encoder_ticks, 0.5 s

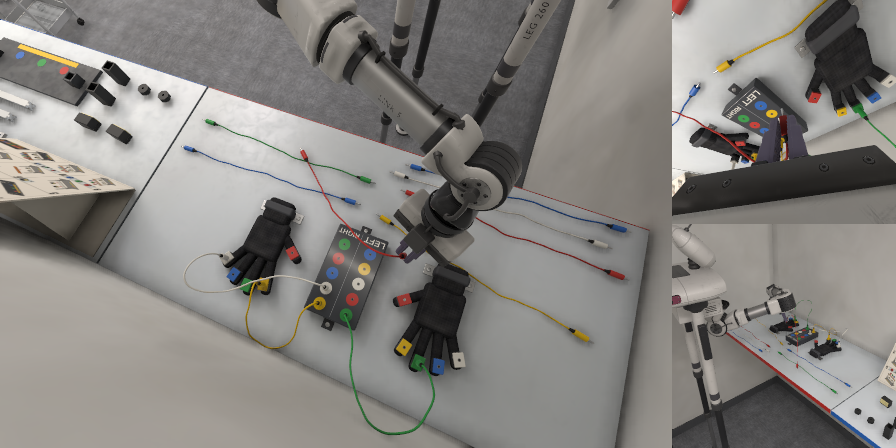R joints 34 108 -96 113 83 -82 100, 735 140 985, 34 -14 -93, 35 94 -1, 11. Torso joints 674. Base. Camera 873 119 1534, -21 -21 -95, -50 86 -7
2439,3274,956,3337,2993,1117,3190,11,674,0,0,2048

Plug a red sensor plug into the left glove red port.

2374,3271,871,3336,2746,1212,3173,0,674,0,0,2048
